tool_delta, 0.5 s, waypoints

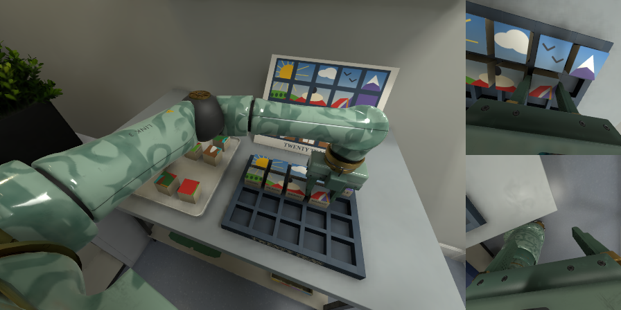R 366 369 -31, 0 100 0, 87 0 -50, 110. L 227 403 260, 0 100 0, 94 0 -34, 48. Base. Head 30 45. Camera 448, 0 71 71, 100 0 0

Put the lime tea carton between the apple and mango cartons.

R499500500 L499469450500500501512
